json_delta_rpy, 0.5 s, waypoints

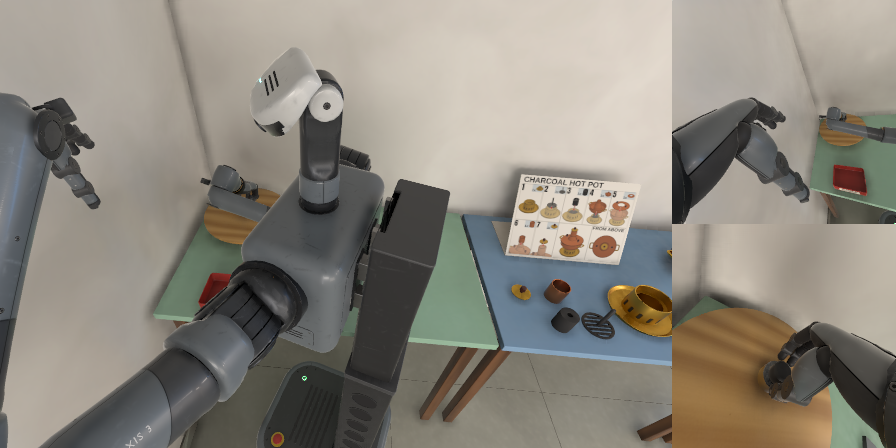R 506 -402 850, 0 -1 -100, 2 -100 1, 39, tips 17 19 124, 26 75 125, 6 75 125, -13 40 67. L 360 149 1381, 0 -33 -94, -77 61 -21, 96, tips 17 13 122, 29 -106 123, 6 -107 125, -18 -107 121. Base. Camera -117 413 1678, 23 -70 -68, -94 -35 5

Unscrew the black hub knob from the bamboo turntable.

{"right": {"position": {"x": 0.6, "y": 0.3, "z": -0.2}, "rotation": {"roll": 0.0, "pitch": 0.1, "yaw": 0.1}, "grip": 0.13, "thumb": {"thumb_x": 1.0, "thumb_y": 15.9, "thumb_z": -2.8}, "index": {"index_x": -1.1, "index_y": -12.2, "index_z": -2.1}, "middle": {"middle_x": 0.0, "middle_y": -11.2, "middle_z": -2.3}, "ring": {"ring_x": 0.0, "ring_y": 0.0, "ring_z": -2.0}}, "left": {"position": {"x": 0.7, "y": 0.1, "z": -0.2}, "rotation": {"roll": 0.0, "pitch": 0.1, "yaw": 0.0}, "thumb": {"thumb_x": -0.1, "thumb_y": 0.0, "thumb_z": 0.0}}, "base": {"forward": 0.1, "left": 0.0, "turn_left": 0.0}}
